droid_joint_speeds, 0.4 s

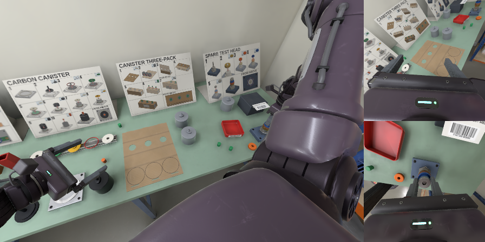R joints -33 134 -64 93 17 33 -59, 212 -675 109, 0 0 -100, -6 -100 0, 31. L joints 27 62 -34 127 -42 -1 -137, 457 48 238, 37 -81 -45, -91 -22 -34, 110. Torso joints 824. Base. Camera 116 -50 651, 51 -40 -76, -61 -79 0

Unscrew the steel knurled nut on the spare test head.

[-0.48, 0.14, -0.06, -0.05, 0.60, -0.13, -1.71, 1.00, 0.00, 0.00, 0.00, 0.00, 0.00, 0.00, -0.01, 0.00, 0.002, 0.000, 0.000, 0.000]
